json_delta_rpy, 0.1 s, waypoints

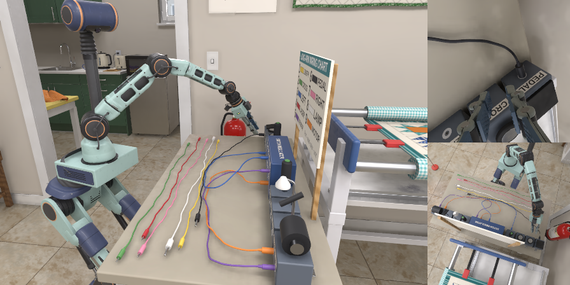R 554 571 89, 42 42 -81, -12 91 41, 25. Base. Camera 918 -838 548, -37 86 -35, 92 39 0

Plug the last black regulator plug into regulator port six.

{"arm": {"position": {"x": -0.8, "y": -118.1, "z": 18.4}, "rotation": {"roll": -4.7, "pitch": 1.8, "yaw": -13.0}}, "base": {"forward": 0.7, "left": -0.3, "turn_left": 0.0}}
